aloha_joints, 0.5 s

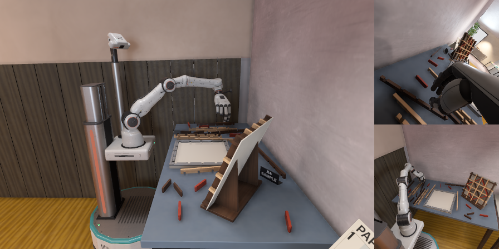R joints -27 46 53 -77 114 70, 728 173 118, 1 -7 -100, 21 -98 7, 17, tips 21 48 177, 34 86 178, 9 85 178, -14 57 94, -30 56 84. Torso joints 403. Base. Camera 504 -1375 554, -4 96 -29, 100 3 -3
[-0.473, 0.795, 0.929, -1.339, 1.989, 1.216, 0.12, 0.021, 0.048, 0.177, 0.034, 0.086, 0.178, 0.009, 0.085, 0.178, -0.014, 0.057, 0.094, -0.030, 0.056, 0.084, 0.403, 0.000, 0.000, 0.000]

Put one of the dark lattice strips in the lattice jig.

[-0.472, 0.791, 0.917, -1.349, 2.006, 1.197, 0.12, 0.021, 0.048, 0.177, 0.034, 0.086, 0.178, 0.009, 0.085, 0.178, -0.014, 0.057, 0.094, -0.030, 0.056, 0.084, 0.353, 0.000, 0.000, 0.000]
